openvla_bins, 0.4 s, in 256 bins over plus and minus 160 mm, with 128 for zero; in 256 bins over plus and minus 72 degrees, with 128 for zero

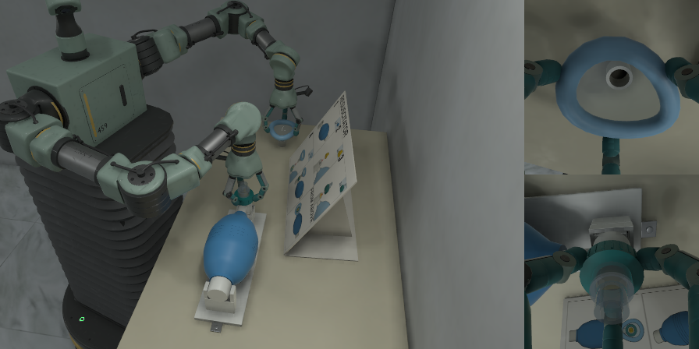R -46 56 1161, -1 78 63, 70 -45 56, 44, tips 0 -31 145, 26 16 145, -23 15 145. L 70 -165 1492, 0 78 63, 77 40 -50, 92, tips 0 56 146, 46 -27 147, -45 -27 146. Base. Camera 881, 1 -78 -63

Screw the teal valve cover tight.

128 128 128 128 130 130 87 128 99 142 161 149 151 96 147 150 128 128 128 128 128 128 138 128 128 128 128 128 128 128 128 128 128 128 128
